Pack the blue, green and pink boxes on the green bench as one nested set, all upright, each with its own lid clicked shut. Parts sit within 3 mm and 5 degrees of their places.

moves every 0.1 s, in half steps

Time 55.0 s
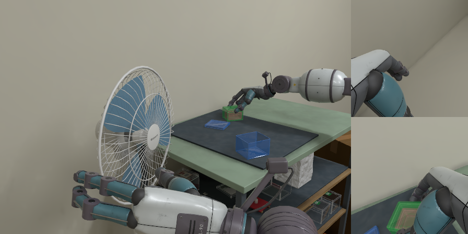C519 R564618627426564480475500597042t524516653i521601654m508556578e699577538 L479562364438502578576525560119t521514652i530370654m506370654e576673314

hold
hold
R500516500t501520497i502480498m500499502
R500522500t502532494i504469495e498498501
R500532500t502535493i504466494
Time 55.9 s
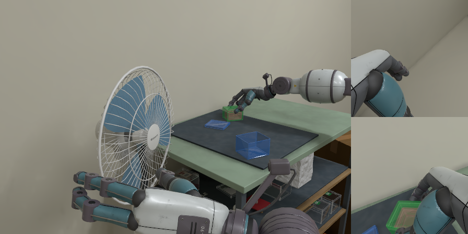C519 R564618626426564482474497597040t526518653i522601654m508556579e699577538 L479562363438502578576525560119t521514652i530370654m506370654e576673314

hold
hold
R498550501
R498538501
R498526501
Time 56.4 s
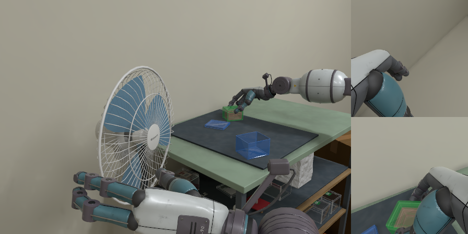C519 R564618626426565482474497597040t527518653i522601654m508555579e699577538 L479562363438502578576525560119t521514652i530370654m506370654e576673314

R499514502
R499506502
R499504502
hold
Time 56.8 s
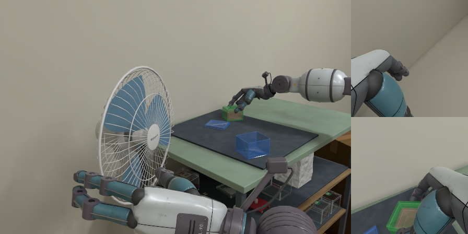C519 R564618627426565481474500597040t525517653i522601654m509556579e699576538 L479562364438502578576525560119t521514652i530370654m506370654e576673314

hold
R500502500t499528495i503471495
R500496500t499523497i502476497m500500499
R499488502t499520498i502479498
